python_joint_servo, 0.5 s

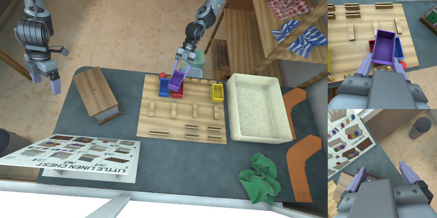R joints -21 26 -5 125 18 -84 40, 385 -375 219, 36 -31 -88, -65 -76 0, 94. L joints -10 58 -46 114 -3 -27 41, 340 214 115, 53 -36 -77, -56 -83 0, 57. Torso joints 579. Base. Camera 792 -10 796, -36 14 -92, 20 98 7
right.servo_j([-0.360, 0.455, -0.091, 2.180, 0.317, -1.467, 0.705])
right.gripper.move(0.094)
left.servo_j([-0.181, 1.017, -0.805, 1.998, -0.047, -0.467, 0.723])
left.gripper.move(0.057)
torso.move(0.579)
base.move(0.000, 0.000, 0.000)

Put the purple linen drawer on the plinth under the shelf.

right.servo_j([-0.361, 0.454, -0.091, 2.176, 0.316, -1.463, 0.705])
left.servo_j([-0.062, 0.802, -0.971, 2.009, -0.187, -0.572, 0.483])
left.gripper.move(0.055)
torso.move(0.580)
